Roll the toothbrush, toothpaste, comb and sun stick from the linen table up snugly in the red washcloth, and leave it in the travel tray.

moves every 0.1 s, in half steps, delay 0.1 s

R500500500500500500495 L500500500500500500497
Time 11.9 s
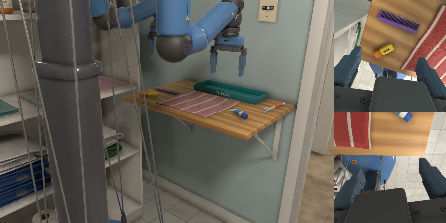C520 R553567527500600500587500451094e504533470 L492567618500600500587500451094e440521558

R503500506 L493500496500492500500
R505502517500502500487 L485502490500478500490
R511504531500504500500 L475504483500462500500
R517504544500504500480 L467506477500450500494
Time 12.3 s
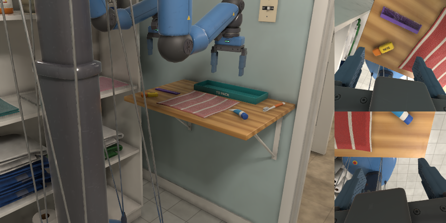C520 R555568531500600500587500450081e506533473 L488567616500600500594500466084e438523556

R522506551500504500500 L460508472500444500500
R523508556500506500490 L455508468500442500494
R523508558500506500500 L455508468500440500500
R523508558500506500490 L458508471500440500493
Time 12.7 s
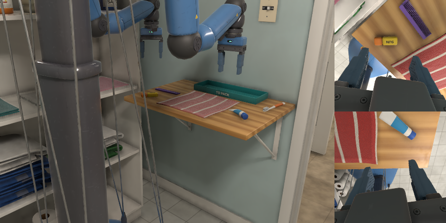C520 R560569544500600499585500447062e513532483 L479569610500600500599500511072e430528548

R524508557501506499500 L460508472500440500500
R524506557503506500491 L461508471499440501494
R523506558501506501500 L460508469499442501500
R523508558500504500492 L458508471500442500494
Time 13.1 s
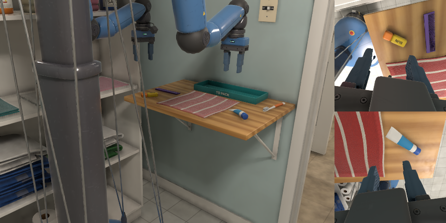C520 R565571557500600500582500443043e520529493 L470571603500600500584500554059e423531541

R523508556501504499500 L455508471500440500500
R522506554501504499495 L455508468500440500496
R516504546500504500500 L461508471500448500500
R513504534500504500500 L468506478500458500500
